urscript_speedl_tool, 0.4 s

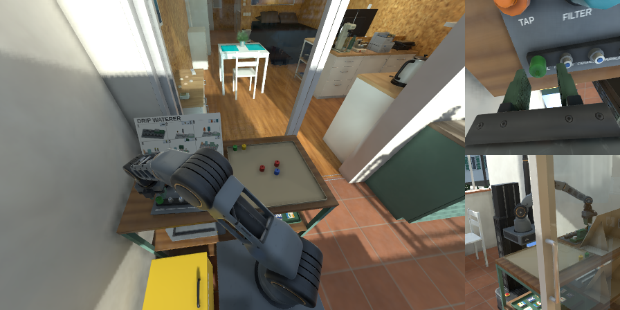R -321 607 335, -1 100 1, 100 0 7, 40. Base. Head -7 47. Camera 693, 0 73 68, 100 0 0

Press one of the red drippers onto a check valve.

speedl(in_tool([0.076, 0.224, -0.094, -0.01, -0.02, 0.07]), a=5)
rq_move(147)
set_base([0.000, 0.000, 0.000])
set_head([0.00, 0.00])
